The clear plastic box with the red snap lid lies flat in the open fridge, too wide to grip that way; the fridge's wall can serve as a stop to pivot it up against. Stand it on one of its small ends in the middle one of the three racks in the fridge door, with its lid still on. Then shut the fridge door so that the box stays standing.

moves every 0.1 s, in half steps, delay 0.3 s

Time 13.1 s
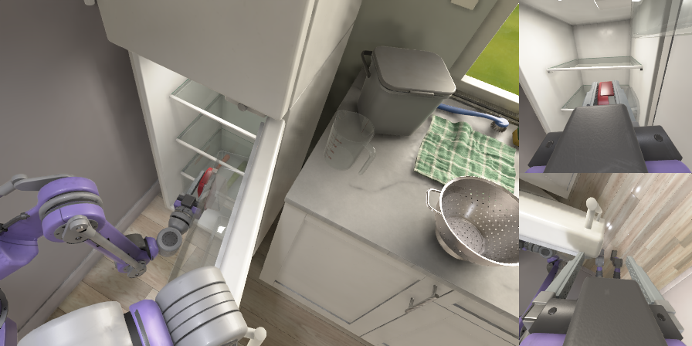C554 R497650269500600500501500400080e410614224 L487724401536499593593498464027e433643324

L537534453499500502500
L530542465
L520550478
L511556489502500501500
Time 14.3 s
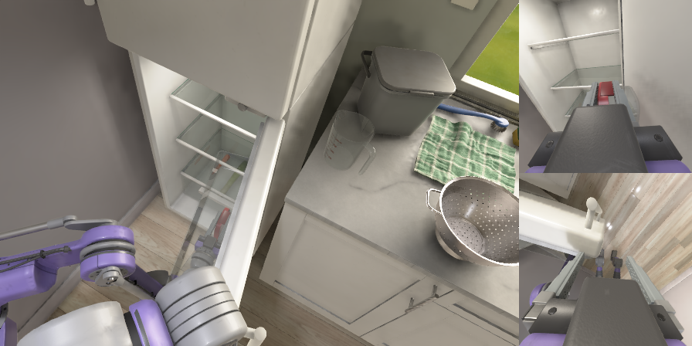C554 R497650269500600500501500400080e410614224 L501754384534504594594505466027e445668313

hold
hold
hold
L502500501502500501524
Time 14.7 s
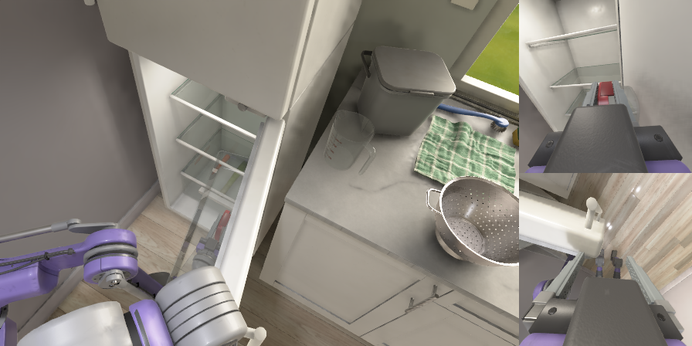C554 R497650269500600500501500400080e410614224 L502756384534505594594506466027e446671313

hold
L500500500
hold
hold
hold
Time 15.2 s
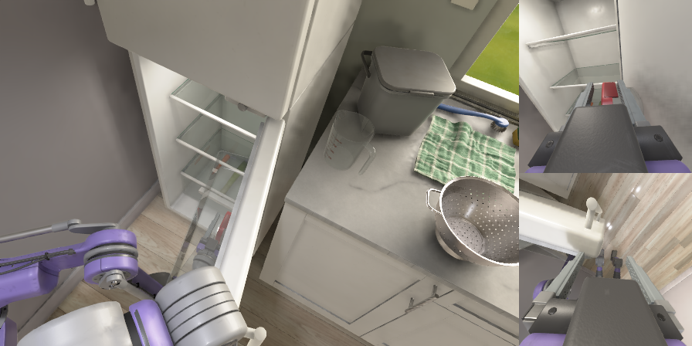C554 R497650269500600500501500400080e410614224 L502756384534504594594507466050e446672313

R504500491 L500494500
R509500478 L499484502
R519500460 L493472506
R527500446 L484460513
R529500441 L472448525500502500500
R527500442 L460438538
